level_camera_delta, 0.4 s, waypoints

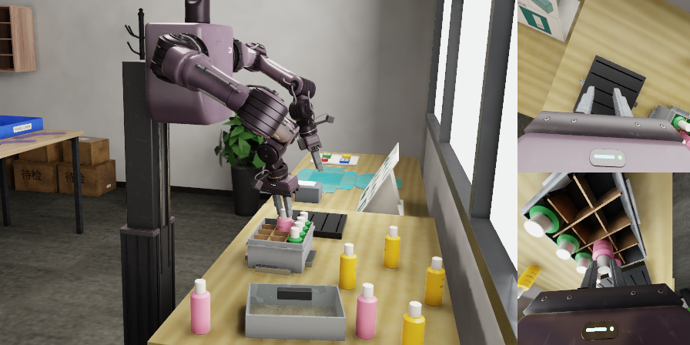R 86 487 1600, 21 94 26, -79 0 62, 23. L 219 416 1912, 34 94 2, 9 -1 -100, 35. Base. Camera 624, 0 23 97, 100 -2 0

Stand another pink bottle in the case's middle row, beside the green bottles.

R500519501500500500512 L500500500500500500500 B500500500
